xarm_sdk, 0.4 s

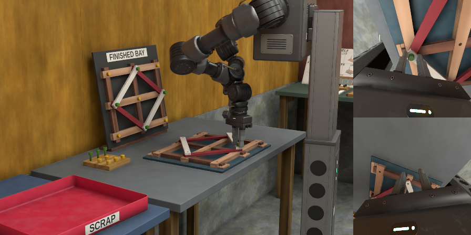R 300 -220 933, 0 0 -100, -91 -42 0, 33. L 205 77 858, 0 0 -100, 82 -57 0, 26. Base. Camera -352 2195 1432, 35 -91 -21, -93 -36 0
right.set_servo_cartesian([300.4, -219.8, 932.7, 179.9, 0.0, -65.0])
right.set_gripper_position(258)
left.set_servo_cartesian([205.2, 77.5, 857.6, 179.8, 0.0, 55.3])
left.set_gripper_position(201)
base.move(0.0, 0.0, 0.0)

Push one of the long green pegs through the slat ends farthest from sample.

right.set_servo_cartesian([300.3, -219.8, 932.5, 180.0, 0.0, -65.0])
left.set_servo_cartesian([205.2, 78.1, 873.7, 179.8, -0.1, 55.3])
left.set_gripper_position(202)
